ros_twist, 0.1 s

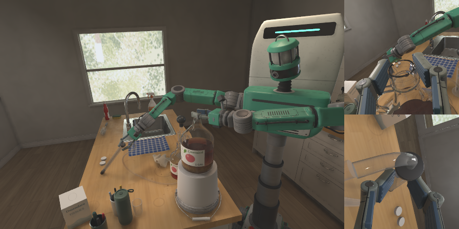R 599 -739 1142, 74 -34 -57, 17 -73 66, 21. L 474 -308 1393, -10 -99 -5, -100 10 0, 33. Base. Camera 1195 82 1709, -75 -55 -36, -58 82 -5

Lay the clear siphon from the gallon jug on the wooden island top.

right_twist: {linear: {x: 0.016, y: 0.086, z: -0.090}, angular: {x: -0.27, y: 0.42, z: 0.49}}
right_gripper: {position: 0.000}
left_twist: {linear: {x: 0.000, y: 0.000, z: 0.000}, angular: {x: 0.00, y: 0.00, z: 0.00}}
left_gripper: {position: 0.023}
cmd_vel: {linear: {x: 0.000, y: 0.000}, angular: {z: 0.00}}
